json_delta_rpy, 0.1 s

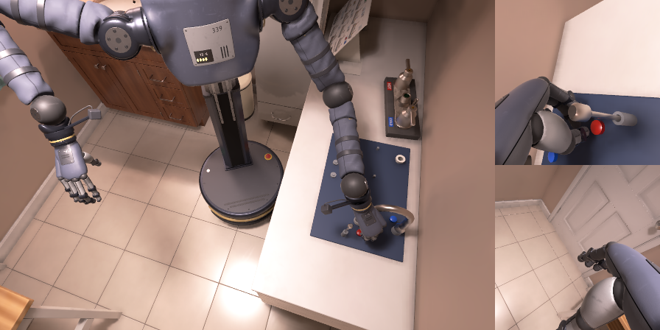R 351 -410 323, 0 0 -100, 100 0 0, 96, tips 15 -12 123, 21 106 124, 4 106 125, -13 107 122, -28 104 102. L 609 357 57, -9 21 -97, -98 -20 5, 4, tips 15 -37 124, 24 -57 125, 6 -55 126, -10 -40 65, -21 -39 59. Base. Camera 800 0 1011, -49 3 -87, 21 97 -8

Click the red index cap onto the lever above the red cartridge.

{"left": {"grip": 0.00, "thumb": {"thumb_x": -0.2, "thumb_y": 3.8, "thumb_z": -0.1}, "index": {"index_x": 0.3, "index_y": -4.2, "index_z": -0.1}, "middle": {"middle_x": 0.0, "middle_y": -5.2, "middle_z": 0.2}}}
